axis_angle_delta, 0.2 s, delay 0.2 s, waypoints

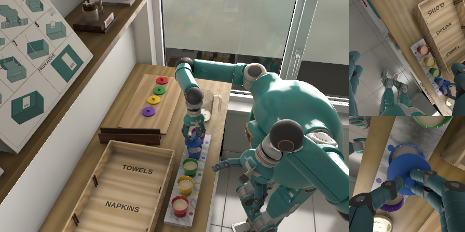R 385 -126 130, 0 0 -100, 100 -5 0, 7, tips 0 -11 145, 12 13 146, -12 13 146. L 440 367 438, 34 -17 -93, 40 -86 31, 126, tips 0 75 145, 12 -74 147, -12 -74 147. Base. Camera 722 814 1170, -19 -71 -67, -96 29 -3

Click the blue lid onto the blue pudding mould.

right position: -0.3 1.6 -1.4; rotation: -0.98 -0.19 0.02 0.4; gripper: 0.0; thumb: 0.0 0.6 -0.3; index: 0.0 -0.5 -0.2; middle: 0.0 -0.6 -0.2
left position: 0.1 0.0 0.0
base: -0.1 0.0 0.0
